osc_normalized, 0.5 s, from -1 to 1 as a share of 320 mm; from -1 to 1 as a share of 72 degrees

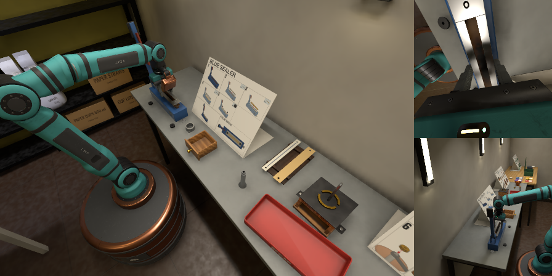R 475 -24 103, 0 0 -100, 95 -31 0, 47. Base. Camera -87 -796 710, 50 46 -74, 60 -80 -9

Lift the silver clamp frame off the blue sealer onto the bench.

[0.290, -0.055, 0.051, 0.000, 0.000, 0.000, 0.32, 0.000, 0.000, 0.000]
